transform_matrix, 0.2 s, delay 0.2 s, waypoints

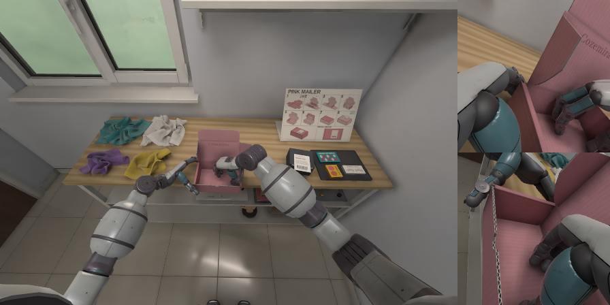R 592 24 783, -1 0 -100, 55 83 0, 57, tips 21 19 153, 30 96 154, 6 97 154. L 590 147 798, -2 -88 -47, -100 2 0, 119, tips 21 33 141, 30 -148 142, 6 -149 142. Base. Head 1 50. Camera 140 1 1514, 64 1 -76, 2 -100 0
right matrix: -0.834 0.552 -0.006 0.592 0.552 0.834 0.001 0.024 0.005 -0.002 -1.000 0.783; gripper: 0.057; thumb: 0.021 0.019 0.153; index: 0.030 0.096 0.154; middle: 0.006 0.097 0.154
left matrix: -0.012 -1.000 -0.018 0.590 -0.470 0.021 -0.882 0.147 0.882 -0.003 -0.471 0.798; gripper: 0.119; thumb: 0.021 0.033 0.141; index: 0.030 -0.148 0.142; middle: 0.006 -0.149 0.142
base: 0.000 0.000 0.000
head: 0.019 0.872

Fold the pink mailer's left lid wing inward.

right matrix: -0.835 0.549 -0.025 0.588 0.550 0.834 -0.036 0.022 0.001 -0.044 -0.999 0.768; gripper: 0.062; thumb: 0.021 0.017 0.153; index: 0.031 0.097 0.155; middle: 0.006 0.100 0.154
left matrix: -0.011 -1.000 -0.018 0.592 -0.470 0.021 -0.882 0.148 0.882 -0.001 -0.470 0.797; index: 0.030 -0.144 0.144; middle: 0.006 -0.132 0.154
head: 0.010 0.868
